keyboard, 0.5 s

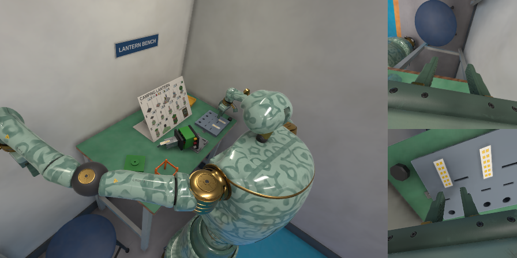R 370 857 1103, -8 99 7, -63 0 -78, 31. L -443 667 403, 0 100 0, -81 0 58, 54. Base. Camera 923, 14 67 73, 98 -20 0

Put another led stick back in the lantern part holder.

R> a53 r35 s28 k1 e36 x23
